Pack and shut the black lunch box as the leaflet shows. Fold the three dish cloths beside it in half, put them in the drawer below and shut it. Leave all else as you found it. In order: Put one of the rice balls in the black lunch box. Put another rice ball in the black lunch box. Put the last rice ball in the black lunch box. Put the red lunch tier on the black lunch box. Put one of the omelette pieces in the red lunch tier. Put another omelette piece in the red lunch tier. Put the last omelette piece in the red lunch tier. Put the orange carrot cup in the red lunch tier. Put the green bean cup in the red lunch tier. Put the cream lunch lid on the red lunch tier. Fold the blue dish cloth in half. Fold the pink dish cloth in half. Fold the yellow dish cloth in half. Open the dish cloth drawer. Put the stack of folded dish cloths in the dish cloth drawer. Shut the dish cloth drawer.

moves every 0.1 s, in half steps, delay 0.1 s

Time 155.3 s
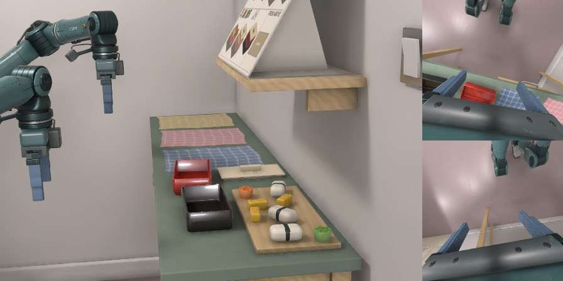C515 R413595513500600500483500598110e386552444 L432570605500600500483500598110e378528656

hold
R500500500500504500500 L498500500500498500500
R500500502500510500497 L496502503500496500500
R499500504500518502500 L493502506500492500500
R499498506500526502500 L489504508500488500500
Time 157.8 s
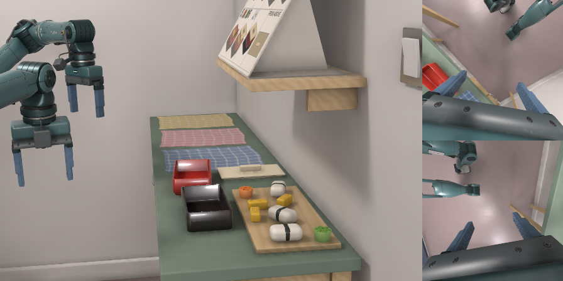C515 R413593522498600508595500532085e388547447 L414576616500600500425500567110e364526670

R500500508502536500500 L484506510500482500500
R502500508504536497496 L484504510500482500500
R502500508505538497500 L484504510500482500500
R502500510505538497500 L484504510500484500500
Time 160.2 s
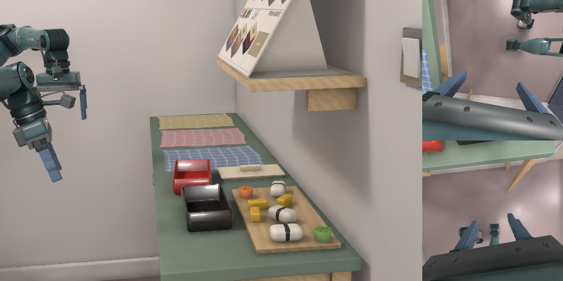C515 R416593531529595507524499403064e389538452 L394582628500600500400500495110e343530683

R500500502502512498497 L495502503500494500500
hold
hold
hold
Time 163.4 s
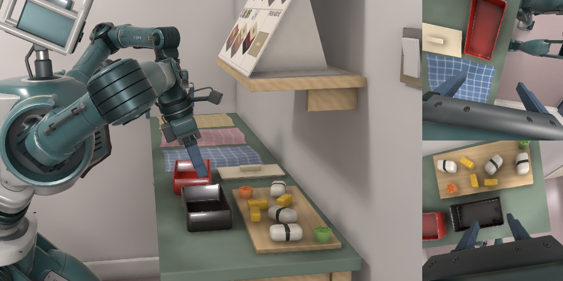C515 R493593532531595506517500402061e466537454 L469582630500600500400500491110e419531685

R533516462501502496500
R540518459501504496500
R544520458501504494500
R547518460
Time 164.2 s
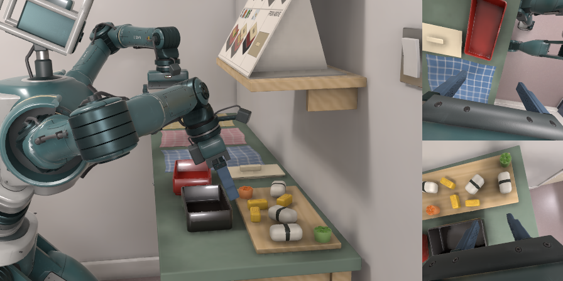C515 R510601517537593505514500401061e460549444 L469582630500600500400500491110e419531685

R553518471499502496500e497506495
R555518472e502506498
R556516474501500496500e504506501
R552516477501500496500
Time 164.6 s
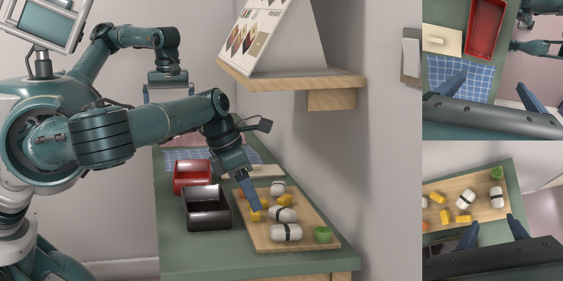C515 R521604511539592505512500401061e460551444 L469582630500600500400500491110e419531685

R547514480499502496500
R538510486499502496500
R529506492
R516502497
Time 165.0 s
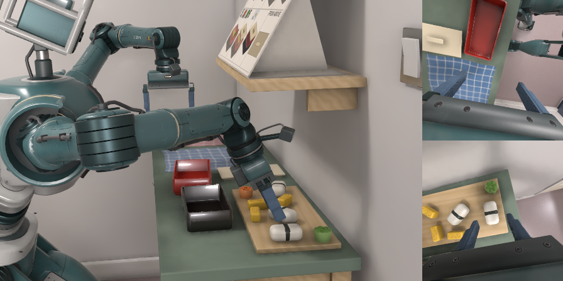C515 R531607506541591505512500401061e462552445 L469582630500600500400500491110e419530685

hold
hold
hold
hold
R500504502
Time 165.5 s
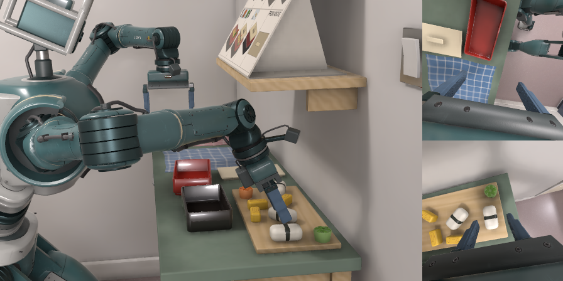C515 R533608506542591505512500401061e463552445 L469582630500600500400500491110e419530685

R501508504500500500497
R503516505
R504520507500502500500
R504522507
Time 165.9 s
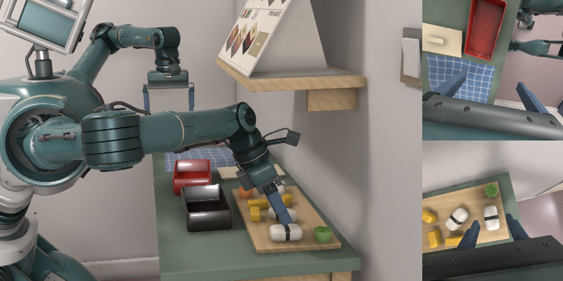C515 R534610507542591505512500401058e464553445 L469582630500600500400500491110e419530685

R504524507500502500496
R505526505
R507524503
R506524499
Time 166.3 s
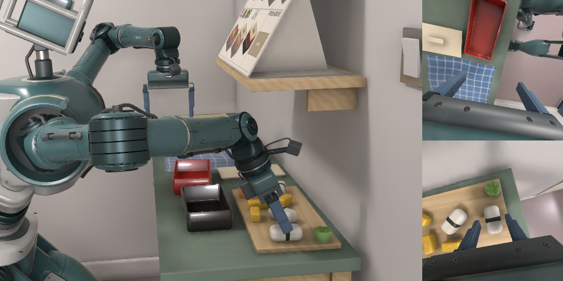C515 R535615508542591504510500401054e466554447 L469582630500600500400500491110e419530685

R504522499
R502516502
R502510502500500500497
R502506500500500500497
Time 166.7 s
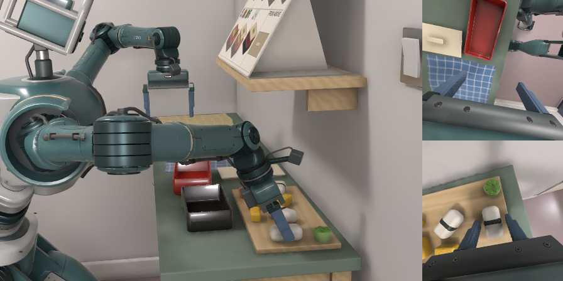C515 R535619508542591504510500401053e467555447 L469582630500600500400500491110e419530685

hold
hold
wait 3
R500500500500500500497
R500500500500500500496
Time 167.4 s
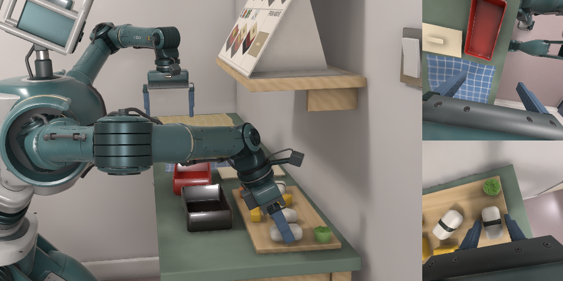C515 R536620508542591504510500401051e467555448 L469582630500600500400500491110e419530685

hold
R500500500500500500497
hold
R500500500500500500497
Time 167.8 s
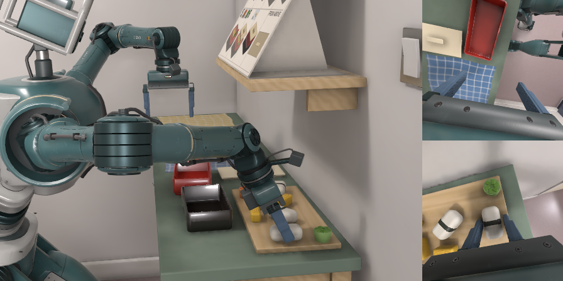C515 R536620508542591504510500401044e467555448 L469582630500600500400500491110e419530685

hold
R500500500500500500497
hold
R500500500500500500497
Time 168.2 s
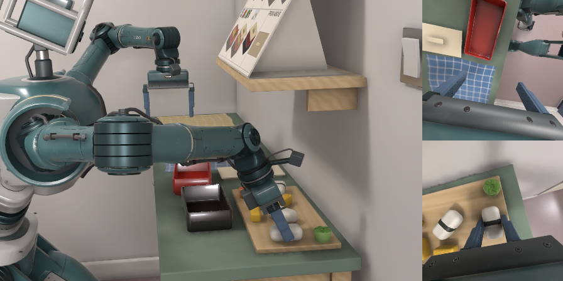C515 R536620508542591504510500401038e467555448 L469582630500600500400500491110e419530685

hold
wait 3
R498494500
R498486500
R496478499
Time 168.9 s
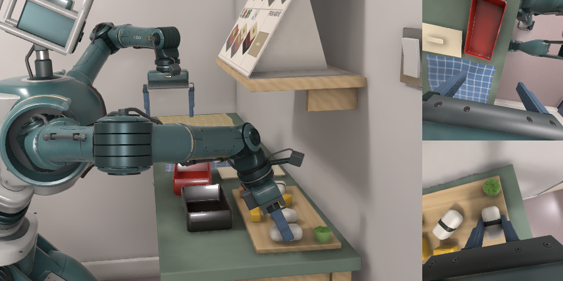C515 R535620508542591504510500401036e467555447 L469582630500600500400500491110e419530685

R490474500
R478470501e484486491
R466466505500498500500
R449466513500496500500
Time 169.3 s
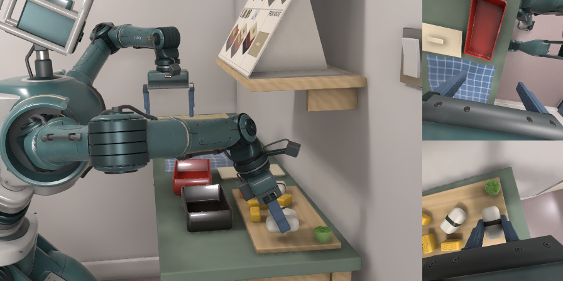C515 R533614508542591504510500401036e465553446 L469582630500600500400500491110e419531685

R439470519
R437480523500498500500
R443490528
R447498531
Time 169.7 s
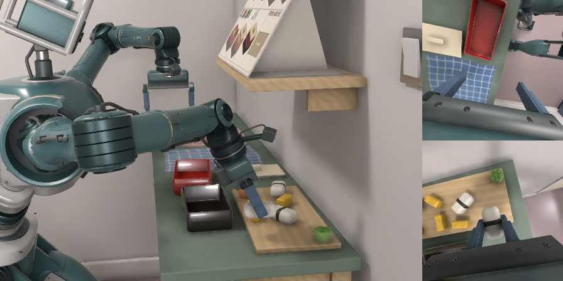C515 R521608512542590505513500401036e461553444 L469582630500600500400500491110e419531685

R450500535
R450500537
R452500543e521478520
R452502547e526472529
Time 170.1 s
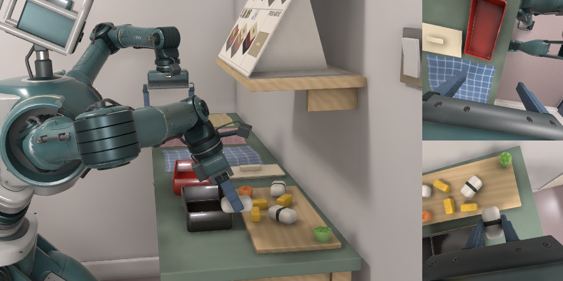C515 R510608519542591505513500401036e462551445 L469582630500600500400500491110e419531685

R455502550e534474536
R459502549e535472540
R465502548
R474502540
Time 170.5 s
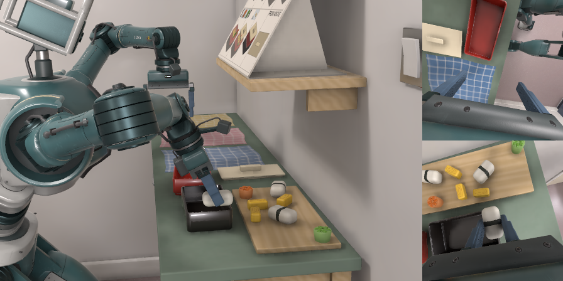C515 R501608529542591505513500401036e469545452 L469582630500600500400500491110e419530685

R480502531
hold
R497500505
R500500500
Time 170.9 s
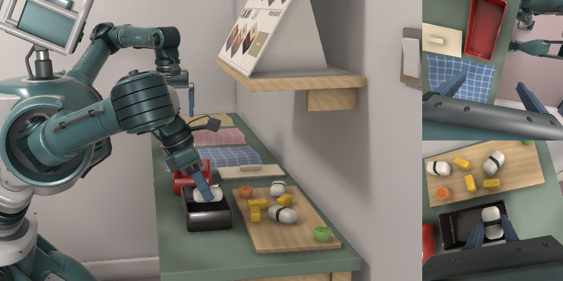C515 R496608535542591505513500401036e474542459 L469582630500600500400500491110e419531685

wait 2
R500504500
R500510500
R500516500
R498520500
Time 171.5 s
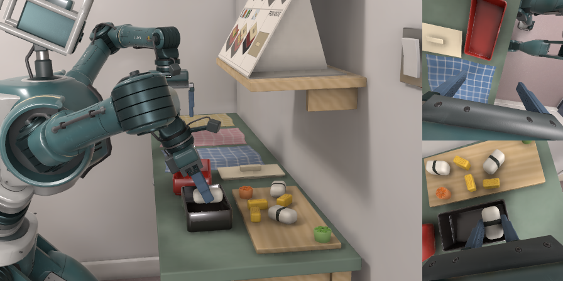C515 R496609535542591505513500401036e474542459 L469582630500600500400500491110e419531685

R498524500
R500524500
R500526500
R500526502
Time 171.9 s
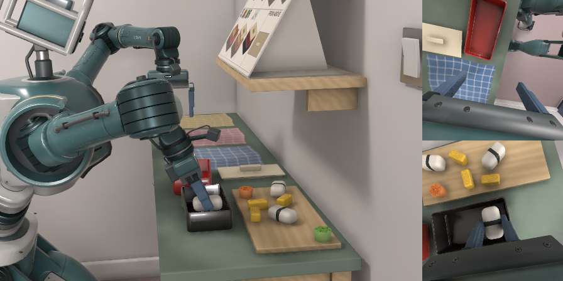C515 R496614535542591505513500401036e476545460 L469582630500600500400500491110e419531685

R500524502
R500520500e505504505
R500516500
R500510500
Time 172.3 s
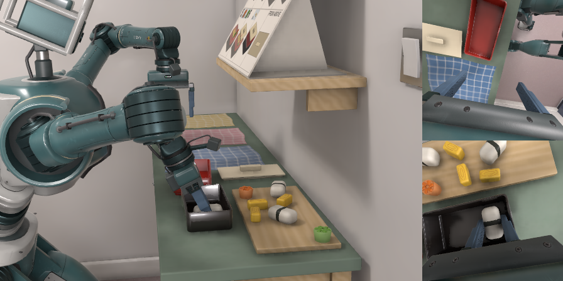C515 R496619535542591505513500401036e478547461 L469582630500600500400500491110e419531685

R500506500
hold
hold
hold
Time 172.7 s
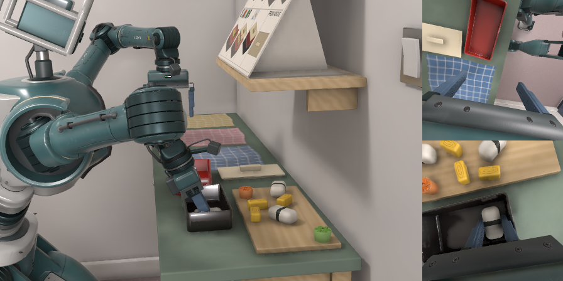C515 R496621536542591505513500401036e478547461 L469582630500600500400500491110e419531685

R500500500500500500506
hold
R500500502
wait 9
R498492500
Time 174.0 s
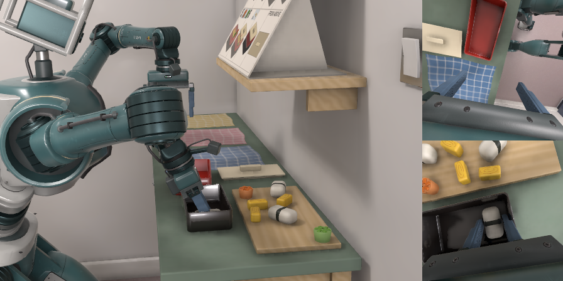C515 R496621536542591505513500401042e478547462 L469582630500600500400500491110e419531685

R498482500
R500474500
R500470500
R500468500
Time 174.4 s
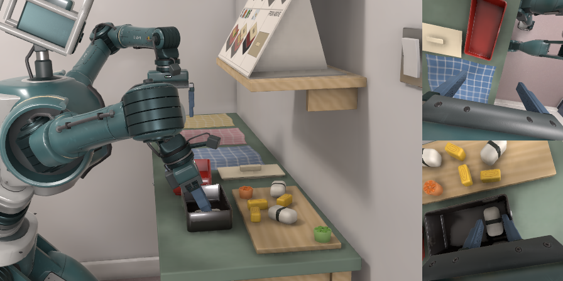C515 R496617536542591505513500401042e477546461 L469582630500600500400500491110e419531685

R502470502500498500504
R510474510500488500500
R521478522500478500504e496488501
R532484534500472500500e506492509
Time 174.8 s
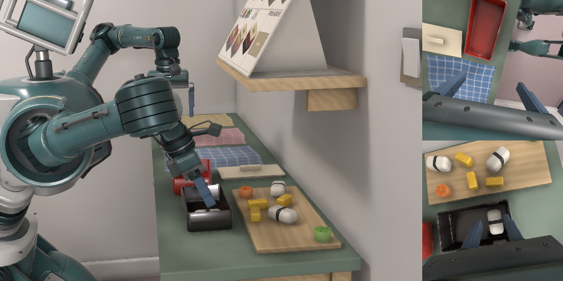C515 R497611537541591508518500402050e475544460 L469582630500600500400500491110e419531685

R537490541500468500500e511496516
R537494539500468500500
R532498534500468500503
R527500533502468500500
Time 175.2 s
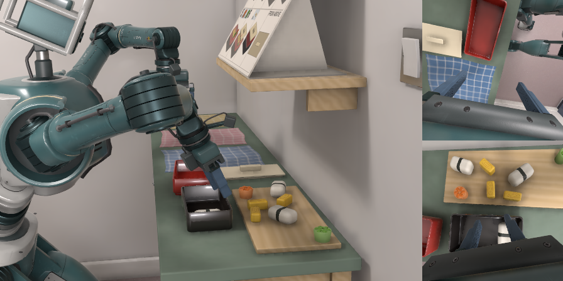C515 R505609545538591516540500408053e477542463 L469582630500600500400500491110e419531685

R527500531502468500500
R525502530500468500500
R524502528500470500503
R522502526500470500500
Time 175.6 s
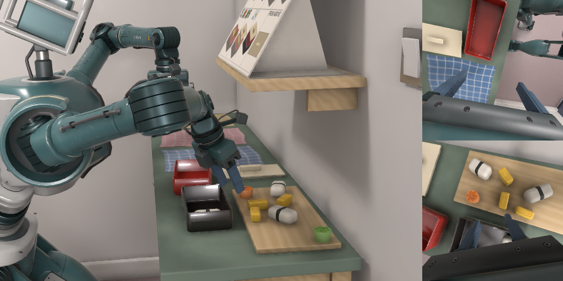C515 R510609552533591525560500420056e480545465 L469582630500600500400500491110e419531685

R521502524500468500500e508502511
R517504523500470498500
R514504520502474498500
R511504514502480500500
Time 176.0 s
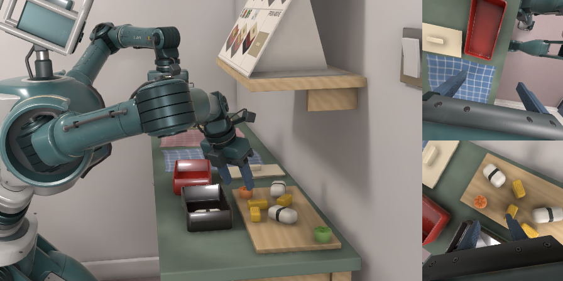C515 R514610557527591532576500435056e482546467 L469582630500600500400500491110e419531685

R508502509500486500503
hold
R500500502500498500500
hold
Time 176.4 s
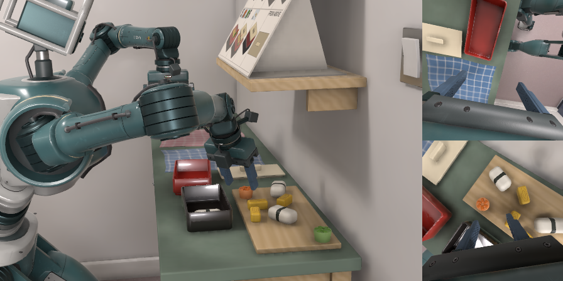C515 R516610559524591534582500442059e483547468 L469582630500600500400500491110e419531685

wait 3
R500498498 L500502500
Re498504498 L500510500e500508500
R500498500e496510499 L500520500e500520500
Re496518499 L500528500e500528500
Re494520499 L500530500e500532500
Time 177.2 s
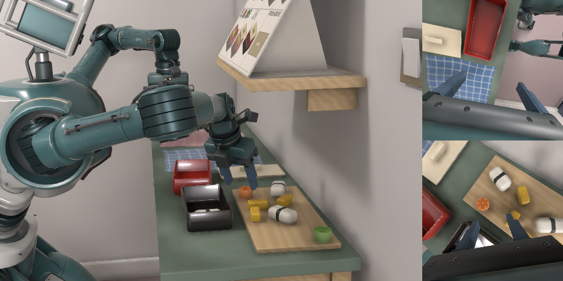C515 R515610559524591535582500442059e482548468 L469584630500600500400500491110e419533685

Re494522499 L500534500e500536500
Re494522499 L500534500e500536500
R500500500e496520499 L500528500e500530500
Re496514501 L500522500e500522500
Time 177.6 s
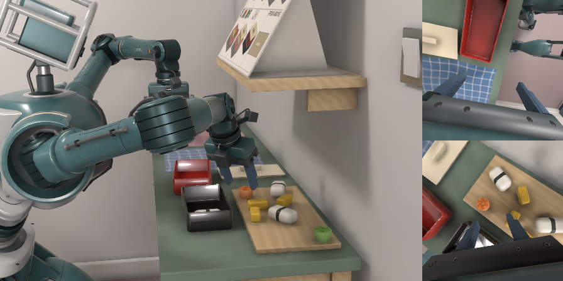C515 R516610559525591534582500442059e481553468 L469592630500600500400500491110e419540685

R500502500 L500514500e500512500
hold
R500500500 L500500500
hold
hold
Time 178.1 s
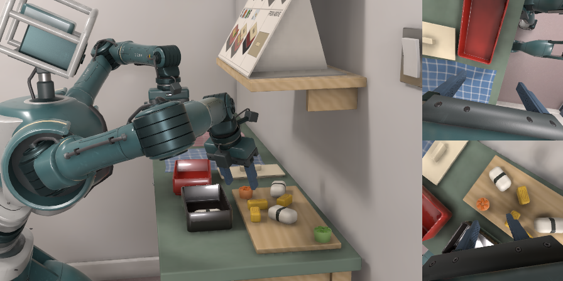C515 R516610559525591534582500442059e481555468 L469595630500600500400500491110e419543685

R512502508500496500500
R524502516500490500500
R538502525500484500500
R549502531500478500500
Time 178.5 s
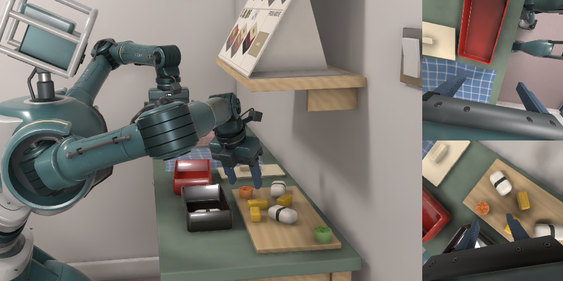C515 R519610561523591535584500446059e482555469 L469595630500600500400500491110e419543685

R554502534500476500500
R552502532500474500500
R545504531502472500500
R539506529502474500500
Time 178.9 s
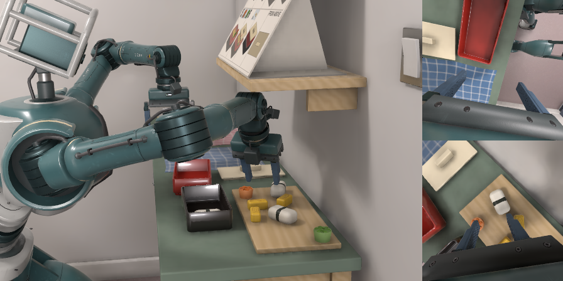C515 R530611568516591539593500463059e488559477 L469595630500600500400500491110e419543685

R532506524500476500500
R524506519500478500497
R520510518500484500500
R515516515500492498500
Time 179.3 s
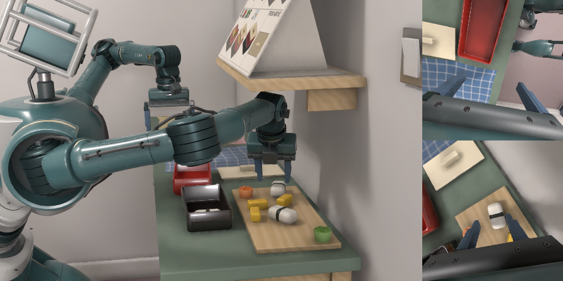C515 R536612573508591541598500479056e492563485 L469595630500600500400500491110e419543685

R510518510500496498500
R505520505500498500497
R502522502500500500496
R500520500
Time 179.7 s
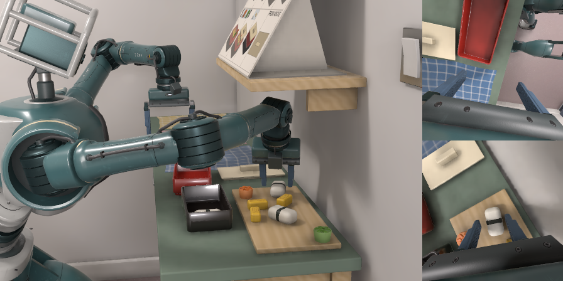C515 R538616575507591541598500482052e493566489 L469595630500600500400500491110e419543685

R500518498
R500514500
hold
hold
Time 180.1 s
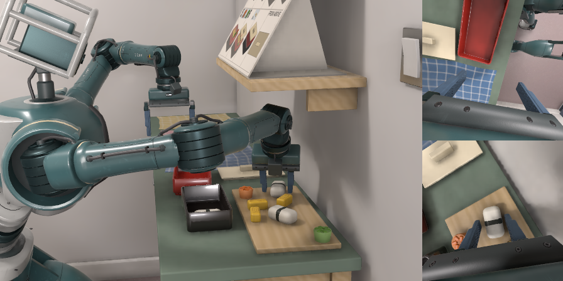C515 R538620575508591541598500482052e494567488 L469595630500600500400500491110e419543685

hold
R500500500500500500497
R500500500500500500496
hold
R500500500500500500497
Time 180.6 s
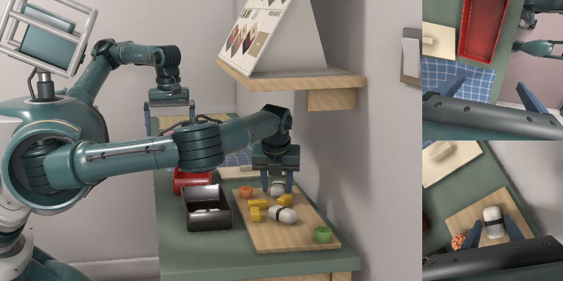C515 R538620575508591541598500482048e494567488 L469595630500600500400500491110e419543685

hold
R500500500500500500497
hold
R500500500500500500497
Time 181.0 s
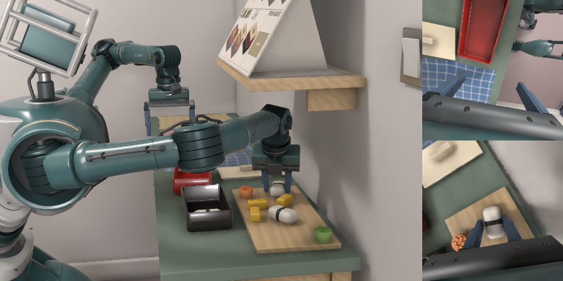C515 R538620575508591541598500482042e494567488 L469595630500600500400500491110e419543685

hold
R500500500500500500497
hold
R500500500500500500497
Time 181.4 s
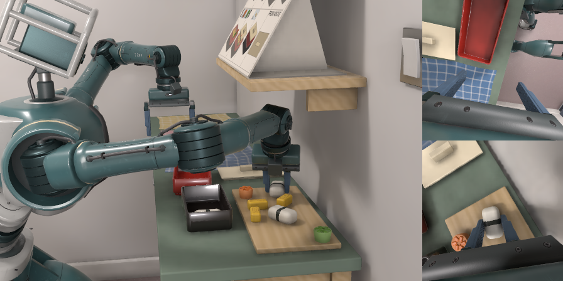C515 R538619575508591541598500482036e494567488 L469595630500600500400500491110e419543685

hold
hold
R500500500500500500496
R500500500500500500509
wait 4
R500494500
R500486498
R498476498
R494474499
R489476498500508500500
